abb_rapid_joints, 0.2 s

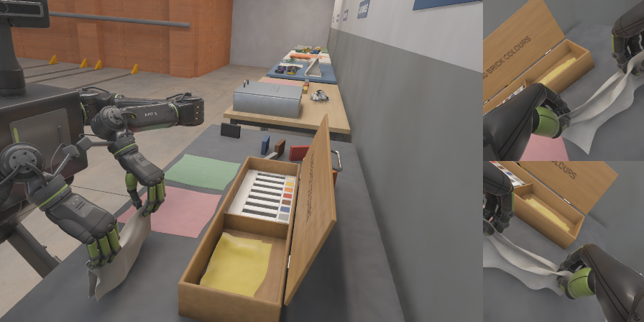R joints 55 52 -39 136 59 -96 57, 400 -171 912, -2 10 -99, 99 16 0, 0, tips 16 43 122, 21 57 125, 4 58 124, -13 54 121, -28 56 109. L joints 92 21 -84 127 58 -99 104, 386 -7 915, 2 -10 -99, -100 0 -2, 0, tips 16 -42 122, 21 -56 124, 4 -56 125, -13 -53 121, -28 -54 109. Torso joints 310. Base. Camera 804 -595 1357, -27 88 -39, 94 32 7
T_ROB_R: MoveAbsJ [54.8,52.3,-39.5,136.4,59.2,-96.1,57.4], vmax, fine, tool0;
T_ROB_R: g_MoveTo 0.0;
T_ROB_R: Set_thumb [16.4,43.1,121.7];
T_ROB_R: Set_index [21.3,56.6,124.7];
T_ROB_R: Set_middle [3.6,58.4,124.5];
T_ROB_R: Set_ring [-12.5,53.6,121.3];
T_ROB_R: Set_little [-27.6,55.6,109.0];
T_ROB_L: MoveAbsJ [92.4,21.0,-83.6,127.5,57.8,-99.0,103.8], vmax, fine, tool0;
T_ROB_L: g_MoveTo 0.0;
T_ROB_L: Set_thumb [15.8,-41.6,122.4];
T_ROB_L: Set_index [21.4,-55.9,124.5];
T_ROB_L: Set_middle [4.4,-56.3,124.7];
T_ROB_L: Set_ring [-12.5,-53.4,121.4];
T_ROB_L: Set_little [-27.8,-54.0,109.3];
Set_torso [309.6];
Set_base [0.0,0.0,0.0];

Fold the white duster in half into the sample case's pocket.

T_ROB_R: MoveAbsJ [57.4,50.8,-39.1,135.0,61.1,-97.9,56.8], vmax, fine, tool0;
T_ROB_R: Set_thumb [16.3,51.3,118.4];
T_ROB_R: Set_index [20.2,49.5,122.3];
T_ROB_R: Set_middle [3.8,56.0,123.4];
T_ROB_R: Set_ring [-12.5,53.8,121.3];
T_ROB_L: MoveAbsJ [93.5,21.5,-81.9,126.8,59.8,-99.5,102.9], vmax, fine, tool0;
T_ROB_L: Set_thumb [15.9,-44.0,121.6];
T_ROB_L: Set_index [21.2,-53.8,123.7];
T_ROB_L: Set_middle [4.4,-55.8,124.4];
T_ROB_L: Set_ring [-12.6,-53.3,121.4];
T_ROB_L: Set_little [-27.7,-54.6,109.3];
